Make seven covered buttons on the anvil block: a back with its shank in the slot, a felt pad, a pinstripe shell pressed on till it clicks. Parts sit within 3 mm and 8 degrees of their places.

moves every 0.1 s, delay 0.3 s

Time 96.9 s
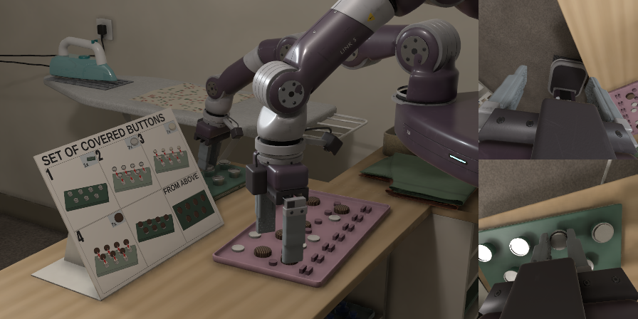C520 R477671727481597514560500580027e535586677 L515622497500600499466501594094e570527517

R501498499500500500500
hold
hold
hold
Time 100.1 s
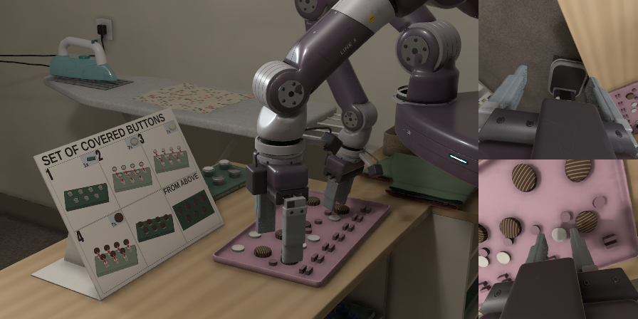C520 R555673661482597516566500575037e544555670 L515622497500600499466501594094e570527517

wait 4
R501500500
hold
hold
hold
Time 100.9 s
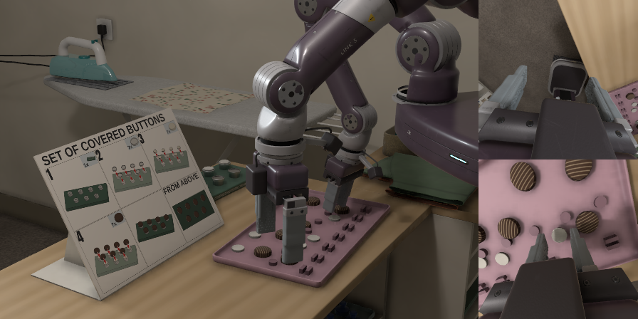C520 R555674661482597516566500575037e544557670 L515622497500600499466501594094e570527517

R500507500
R500514500
R500514500
R501509500
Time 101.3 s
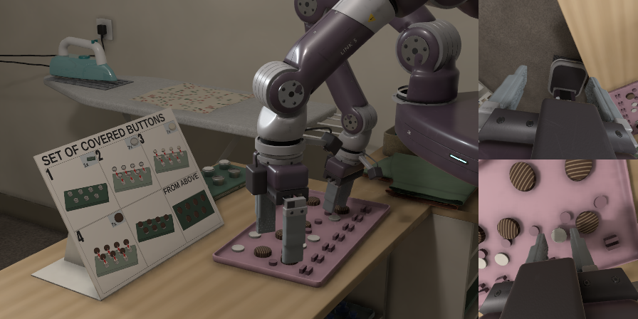C520 R555675661482597516566500575037e544557670 L515622497500600499466501594094e570527517

R501505500
R501502500
hold
R501500499
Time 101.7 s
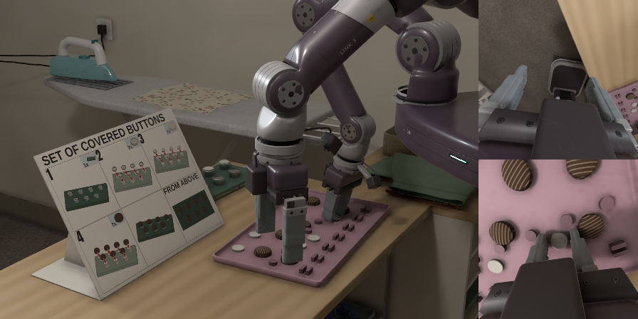C520 R555680662482597516566500575037e543563670 L515622497500600499466501594094e570527517

hold
hold
R501499500500501500497
R501499500500501500496
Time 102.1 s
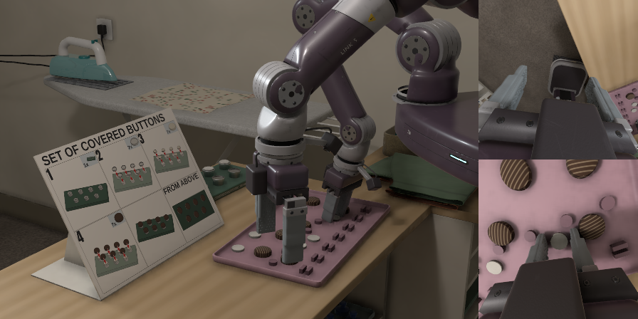C520 R555681662482597516566500575037e543564670 L515622497500600499466501594094e570527517

R501499500500500500497
hold
R501499500500500500497
hold
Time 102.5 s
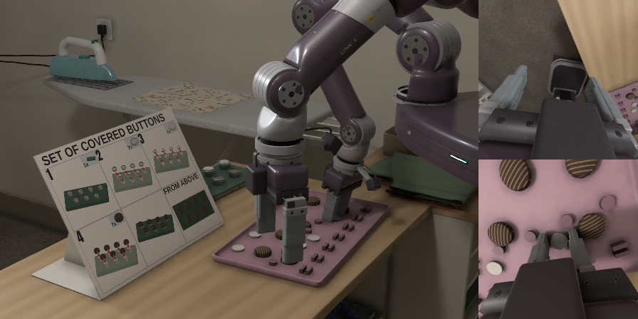C520 R555681662482597516567500574031e543564670 L515622497500600499466501594094e570527517

R501499500500500500497
hold
R501497499
R501488499
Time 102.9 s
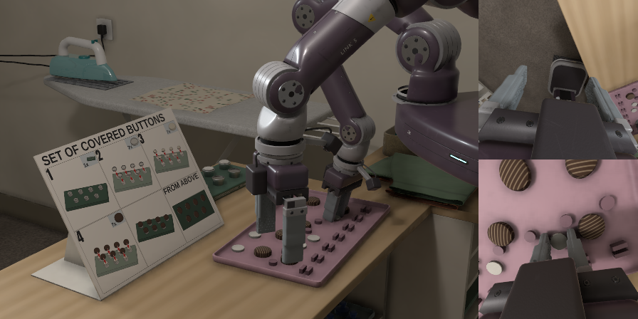C520 R555681662482597516567500574028e543563670 L515622497500600499466501594094e570527517

R500478501
R494470504
R486465508500499501500
R473466516
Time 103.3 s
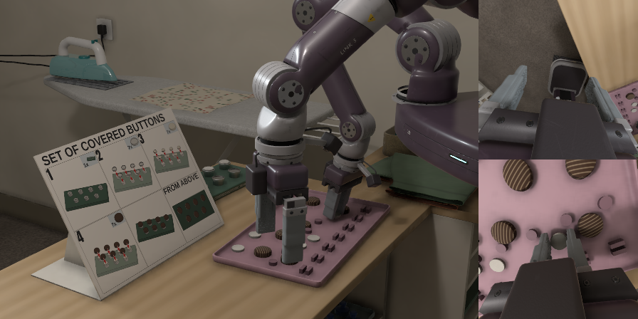C520 R555678662482597516567500574027e543561670 L515622497500600499466501594094e570527517

R461470522499498500500
R454476526499498500500
R452481527499498500500
R451486528
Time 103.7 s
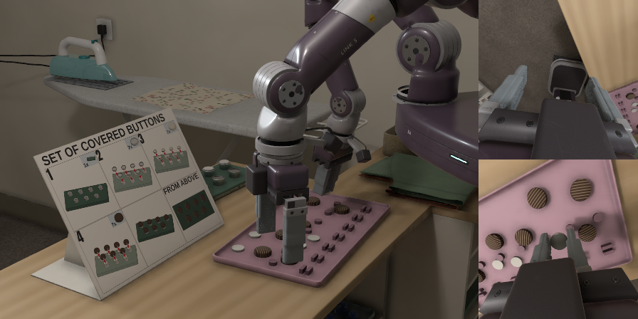C520 R547664666481597516566500575027e545544667 L516622496500600499466501594094e570527517

R451489528500498501500
R451491528
R451492528501498500500
R451494528
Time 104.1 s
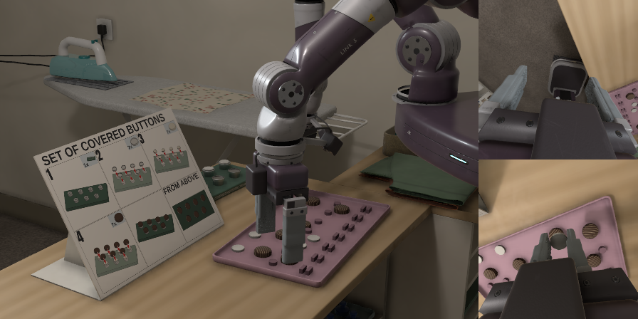C520 R526657678481597514564501577027e545534664 L515622497500600499466501594094e570527517

R450496528500499500500
R451498528501499501500
R451499528501498501500
R451501528
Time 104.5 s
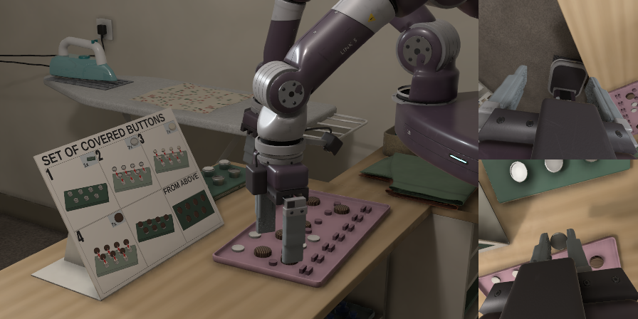C520 R505654690481597514562501578027e541536665 L515622497500600499466501594094e570527517

R452503528501498501500
R456506526
R460508523502499501500
R469512517
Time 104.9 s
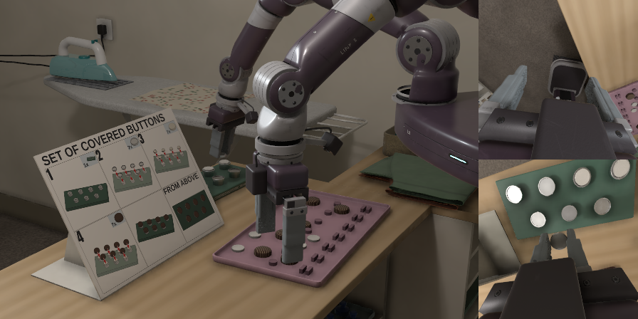C520 R484654703481597513561501579027e534547668 L515622497500600499466501594094e570527517

R479514512501499501500
R490514506
R498512502
R501508500
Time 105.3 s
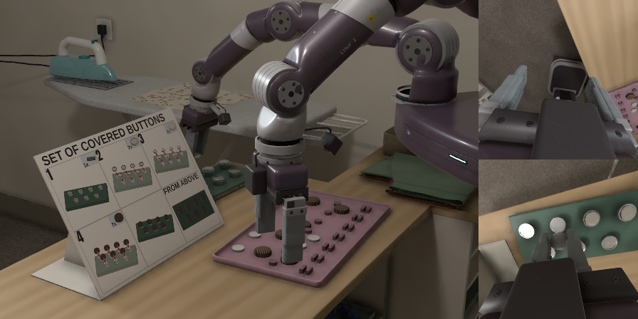C520 R468659712481597514559500580027e529566670 L515622497500600499466501594094e570527517

R502504499
hold
hold
R501499500
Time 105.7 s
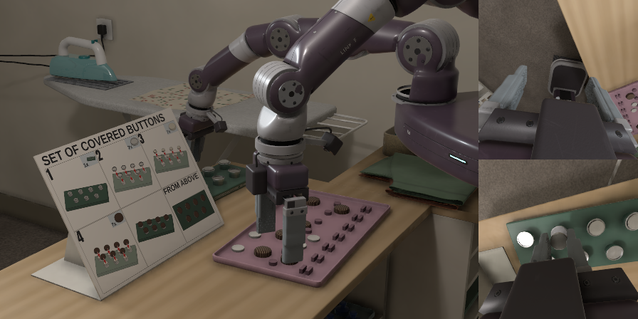C520 R467663713481597514559500581027e529576670 L515622497500600499466501594094e570527517

hold
hold
hold
hold
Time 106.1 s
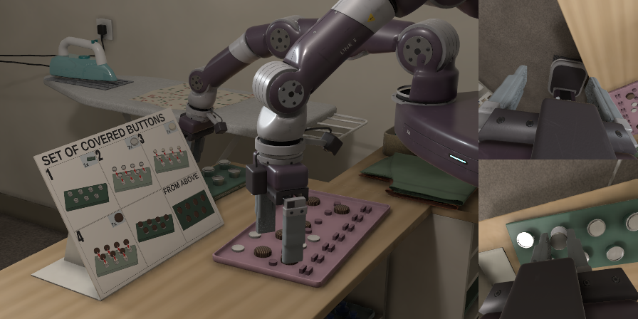C520 R466664713480597514559500581027e529576670 L515622497500600499466501594094e570527517

R502498499
hold
R502498499
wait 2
R501504499
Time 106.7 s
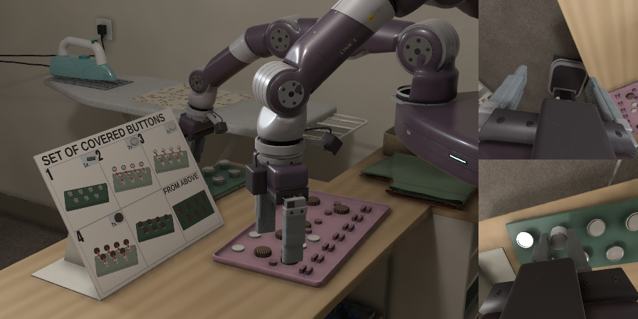C520 R467664713480597514559500581027e529576670 L515622497500600499466501594094e570527517

R501509499
R501512499
R501512499
R502511499
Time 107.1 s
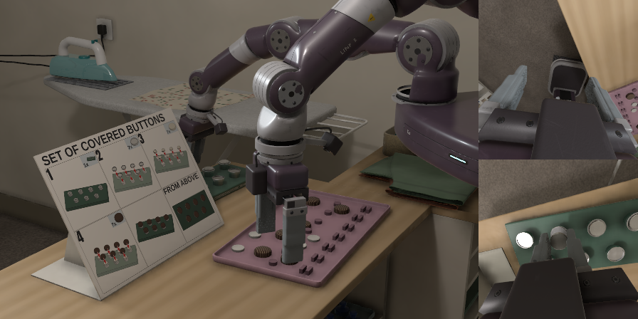C520 R467665713480597514559500581027e529577670 L515622497500600499466501594094e570527517

R502508499
R501505499
R501504499
hold
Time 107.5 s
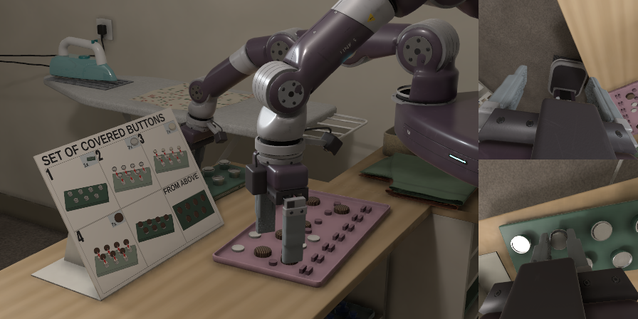C520 R467670713481597514559500581027e529583670 L515622497500600499466501594094e570527517

R502500500500500500513
hold
hold
hold
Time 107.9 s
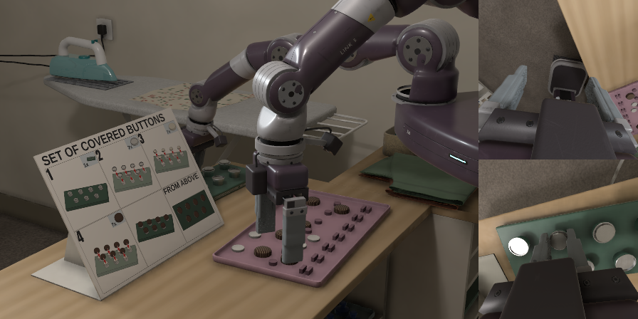C520 R466672713480597514559500581027e529586670 L515622497500600499466501594094e570527517

hold
R501498499
hold
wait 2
R502488499
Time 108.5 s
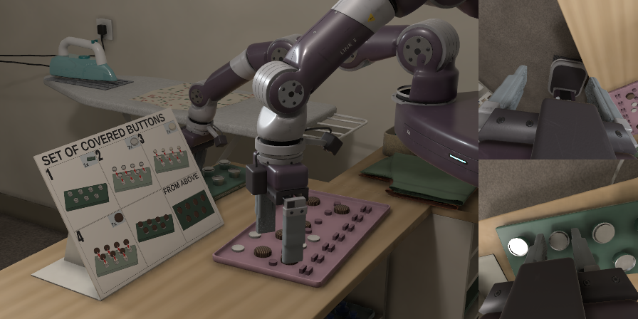C520 R466672713481597514559500581040e529587670 L515622497500600499466501594094e570527517

R503478498500499500497
R509474490500498500500
R519477480500497500497
R529481470500495500500
R535486463500493500500
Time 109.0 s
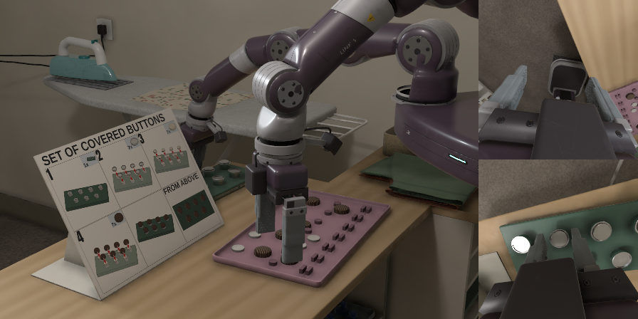C520 R466668713480597514558500581037e529581670 L515622497500600499466501594094e570527517

R538490461500493500500
R538493461500493499500
R538495460501493499500
R538497460501493499500
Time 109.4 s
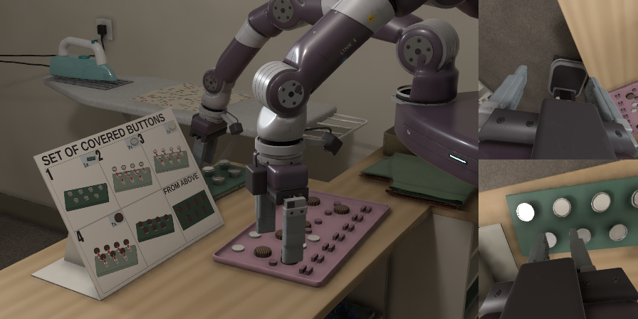C520 R477661702479597514553500585034e530557667 L515622497500600499466501594094e570527517

R538498460500493499500
R538498460500493499500
R538499460500493500500
R538501460500493500500e500490485 Le499502500
